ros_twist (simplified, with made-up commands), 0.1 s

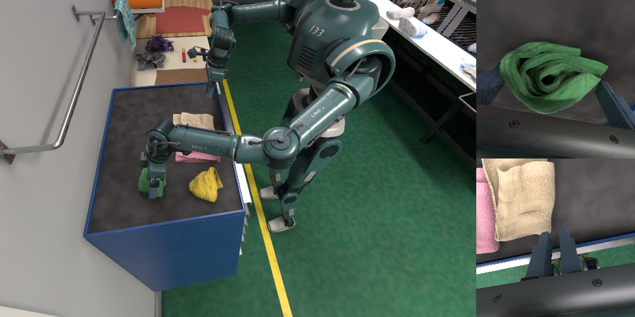R 441 -22 1076, 26 0 -97, -1 -100 0, 12. L 659 272 985, 34 0 -94, -2 100 -1, 110. Base. Camera 494 732 1639, -15 -60 -79, -98 18 4

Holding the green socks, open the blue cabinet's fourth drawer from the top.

right_twist: {linear: {x: 0.000, y: 0.000, z: 0.000}, angular: {x: 0.00, y: 0.00, z: 0.00}}
right_gripper: {position: 0.012}
left_twist: {linear: {x: 0.000, y: 0.000, z: 0.000}, angular: {x: 0.00, y: 0.00, z: 0.00}}
left_gripper: {position: 0.110}
cmd_vel: {linear: {x: 0.000, y: 0.000}, angular: {z: 0.00}}
